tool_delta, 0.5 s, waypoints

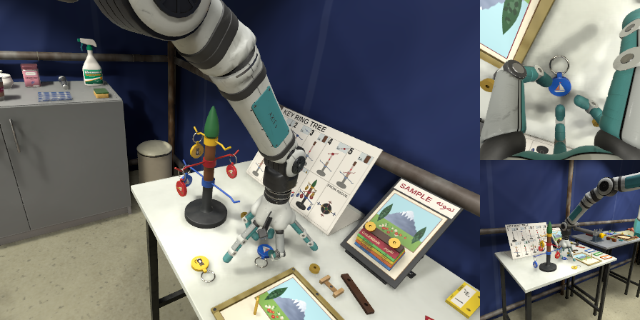R 123 510 540, 0 100 0, -27 0 96, 49, tips 0 -32 133, 112 -36 129, 19 27 133, -19 26 133, -113 -37 129. Base. Camera 1291, 5 45 89, 99 -11 0

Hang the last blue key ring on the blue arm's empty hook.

R500498525500500501498t500501499i499500501m499498499r501499499l500500500 B500500500
